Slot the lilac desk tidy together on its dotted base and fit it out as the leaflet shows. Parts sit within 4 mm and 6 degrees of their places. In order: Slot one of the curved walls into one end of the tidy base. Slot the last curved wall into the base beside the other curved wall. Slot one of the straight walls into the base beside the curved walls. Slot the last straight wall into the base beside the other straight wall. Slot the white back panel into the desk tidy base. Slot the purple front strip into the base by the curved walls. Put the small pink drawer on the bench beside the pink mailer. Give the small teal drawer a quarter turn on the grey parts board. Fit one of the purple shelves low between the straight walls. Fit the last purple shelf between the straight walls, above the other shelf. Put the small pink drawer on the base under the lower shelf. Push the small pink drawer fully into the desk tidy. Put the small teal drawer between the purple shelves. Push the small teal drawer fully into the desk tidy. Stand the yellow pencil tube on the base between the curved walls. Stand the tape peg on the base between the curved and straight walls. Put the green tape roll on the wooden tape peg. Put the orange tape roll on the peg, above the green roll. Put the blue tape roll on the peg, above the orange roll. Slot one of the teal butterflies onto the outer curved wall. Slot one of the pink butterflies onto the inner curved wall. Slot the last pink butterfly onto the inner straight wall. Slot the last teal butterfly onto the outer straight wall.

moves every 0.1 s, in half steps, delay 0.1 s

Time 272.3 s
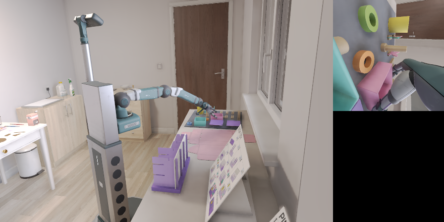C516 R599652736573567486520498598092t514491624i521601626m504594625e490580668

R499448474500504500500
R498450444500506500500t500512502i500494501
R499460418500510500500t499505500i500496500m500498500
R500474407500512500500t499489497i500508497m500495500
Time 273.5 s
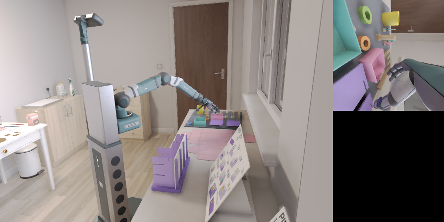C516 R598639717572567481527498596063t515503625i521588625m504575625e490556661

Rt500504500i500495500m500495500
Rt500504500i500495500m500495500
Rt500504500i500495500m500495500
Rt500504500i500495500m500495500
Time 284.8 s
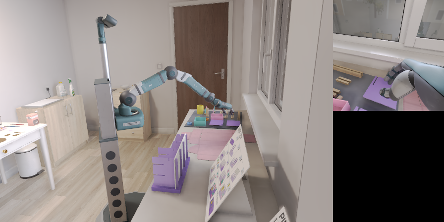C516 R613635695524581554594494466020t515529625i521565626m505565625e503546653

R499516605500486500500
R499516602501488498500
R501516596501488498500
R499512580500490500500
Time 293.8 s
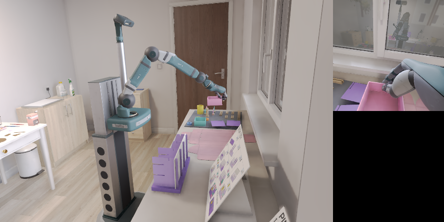C516 R593594649528583548587499451000t515540623i521550624m504556625e475511627

B500500416
B500500415
B500500415
B500500416
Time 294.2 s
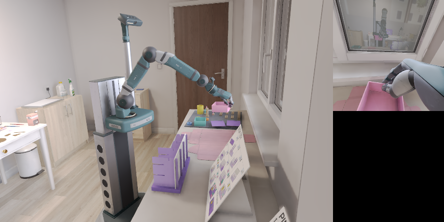C516 R593594603539583539572499430000t515540623i521550624m504556625e473511611

B500500417
B500500418
B500500418
B500500421
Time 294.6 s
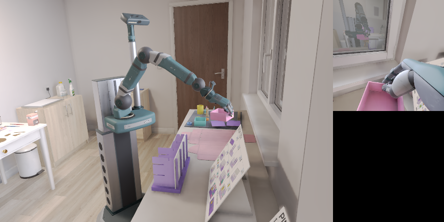C516 R581594559548583528552499414000t515540623i521550624m504556625e467511597

B500500424
B500500427
B500500429
B500500434
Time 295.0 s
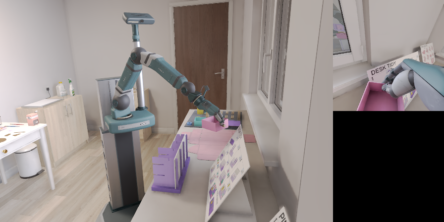C516 R560594522553583516530499405000t515540623i521550624m504556625e458511586

B500500438
B500500442
B500500445
R500500500 B500500451
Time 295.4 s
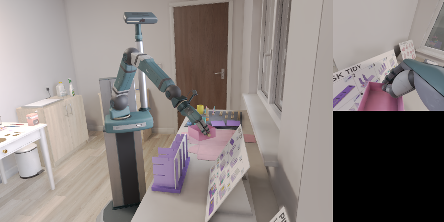C516 R537594495555583505511499401000t515540623i521550624m504556625e449511578

B500500456
B500500461
R500498500 B500500466
B500500471
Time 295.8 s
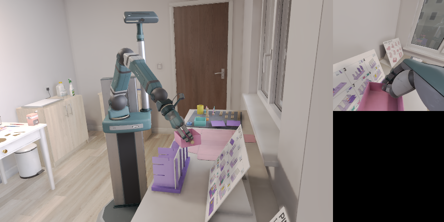C516 R518594480556583498497499400000t515540623i521550624m504556625e442511574

B500500477
R502500501 B500500483
B500500489
B500500495
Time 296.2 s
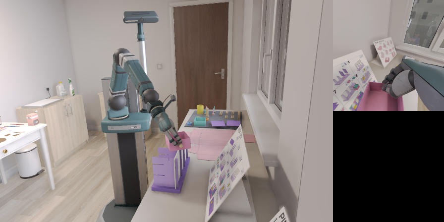C516 R507594473555583494490499400000t515540623i521550624m504556625e438511572

R499500502 B498500498
B493500499
B486500498
B480500496
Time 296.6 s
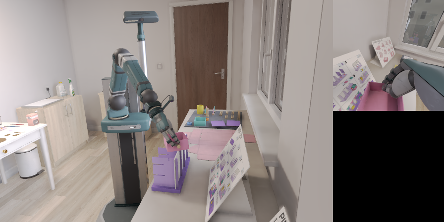C516 R505595473555583493489499401000t515540623i521550624m504556625e438511573

B473500494
B467500493
B461500492
B456501491
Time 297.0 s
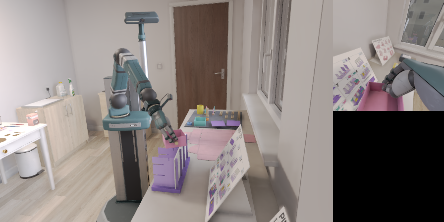C516 R503595483555583492487499401000t515540623i521550624m504556625e437511584

B451501490
B446501490
B441501489
B438501488
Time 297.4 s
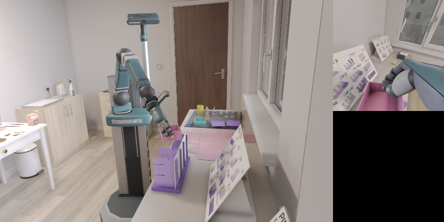C516 R499594501555583491484499401000t515540623i521550624m504556625e436511604

B435501488
B433501487
B431501487
B429501486
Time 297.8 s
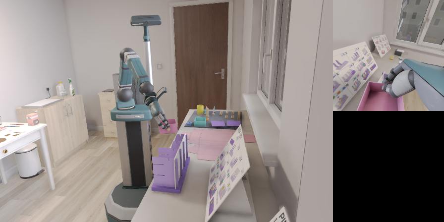C516 R495594523555583489481499402000t515540623i521550624m504556625e436511632

B428501486
B428501486
B428501486
B430501486
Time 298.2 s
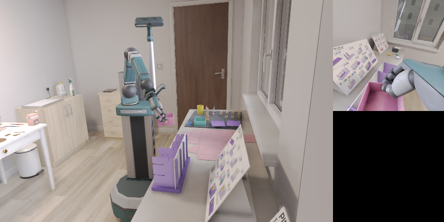C516 R491594555554583486476499403000t515540623i521550624m504556625e437511663

B431501486
B433501486
B436501487
B439501488
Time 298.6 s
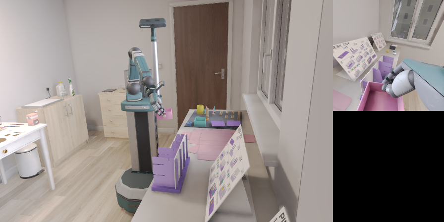C516 R489594582553583483472499404000t515540623i521550624m504556625e440511692

Ri498480489 B444501489
B448501490
B452500491
B457500493
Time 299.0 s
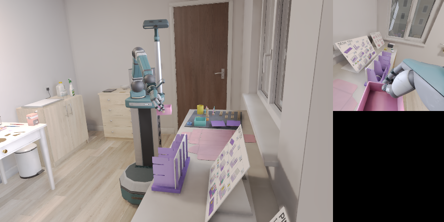C516 R488594604553583482468499405000t515540623i521550624m504556625e443511716

B463500492
B470500493
B475500494
R501500498 B481500496
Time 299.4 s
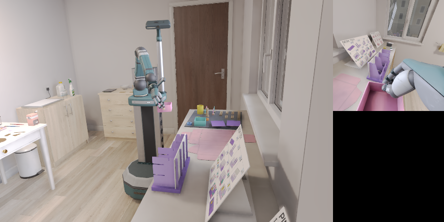C516 R488594620552583480466499406000t515540623i520551624m504556625e445511732

B488500497
hold
hold
hold
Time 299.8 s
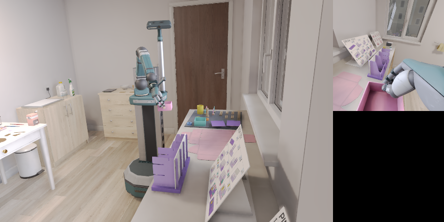C516 R488594625552583480466499406000t515540623i520551624m504556625e446511738

hold
hold
hold
R511522491501500498500
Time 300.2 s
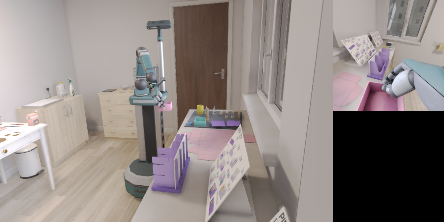C516 R488594624552583480466499406000t515540623i520551624m504556625e446511738

R526544484
R537566475502498497500
R544578472502498497500
R547586472503498495500
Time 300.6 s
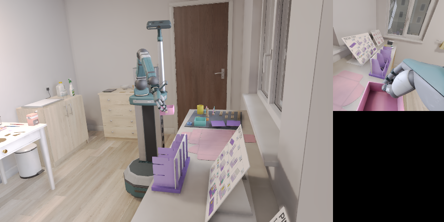C516 R493603621553583482466501406000t515540623i520551624m504556625e449516731

R548586470502500494500t505522490
R549586469502500494500
R549586469503500495500
R548588470502500497500
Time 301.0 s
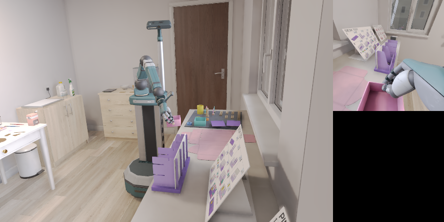C516 R504622615556581484467504406000t514540623i520550624m504556625e456530719

R544586472501500496500
R533582477501500496500
R520578485
R509566494m501495497
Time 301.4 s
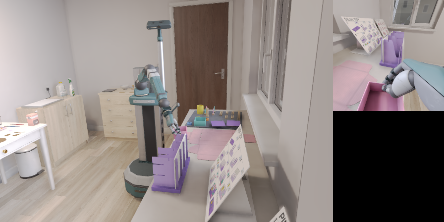C516 R514641609559580486468507406000t514540623i520550624m504556625e463547711

R501552498
R498530499
R498510499
hold
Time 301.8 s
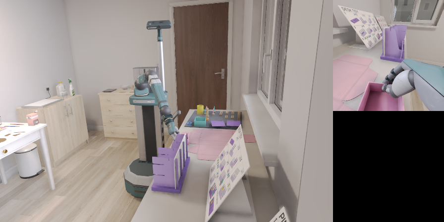C516 R515652608559580486468507406000t514540623i520550624m504556624e464556708

hold
R499500502501502498500
R495502504501506496500m500496498
R495504504500506493500
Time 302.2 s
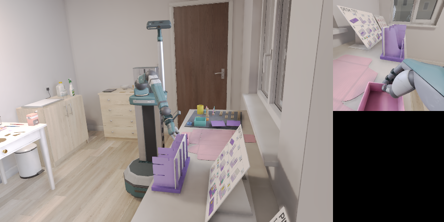C516 R515653608560579486467508406000t514540623i520550624m505556624e464556707

R499508502
R499510502
hold
hold
